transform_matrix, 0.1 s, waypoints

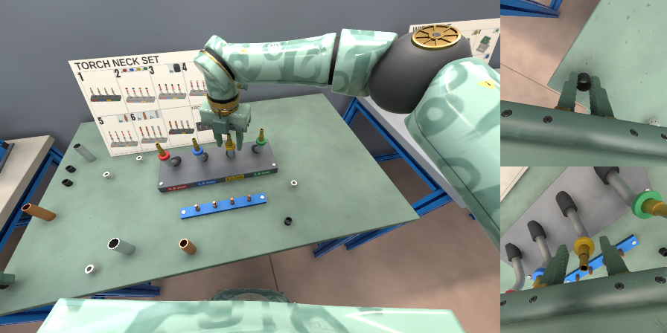R 509 67 139, 0 0 -100, -21 -98 0, 47. L 174 560 31, 0 0 -100, 58 -81 0, 19. Base. Camera 162 2 507, 59 1 -81, 2 -100 0
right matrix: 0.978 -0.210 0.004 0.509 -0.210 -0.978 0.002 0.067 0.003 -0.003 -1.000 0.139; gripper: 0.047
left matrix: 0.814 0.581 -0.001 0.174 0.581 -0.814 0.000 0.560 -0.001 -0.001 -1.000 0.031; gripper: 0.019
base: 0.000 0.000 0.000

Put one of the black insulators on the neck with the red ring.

right matrix: 0.978 -0.208 0.008 0.509 -0.209 -0.978 0.005 0.067 0.006 -0.007 -1.000 0.144; gripper: 0.041
left matrix: 0.808 0.589 -0.005 0.184 0.589 -0.808 0.002 0.552 -0.003 -0.004 -1.000 0.045; gripper: 0.000
